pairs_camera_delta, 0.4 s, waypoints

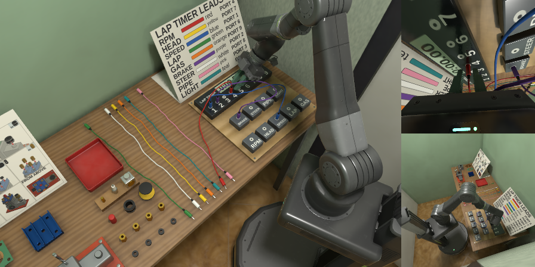R 136 -191 1291, -51 64 57, 38 77 -51, 20. Base. Camera 1042, 1 -56 -83

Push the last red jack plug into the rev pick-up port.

position x=+12 y=-45 z=-60 rotation rx=+5.7 ry=+1.4 rz=+0.1 | base forward=+0 left=+0 turn_left=+0.0
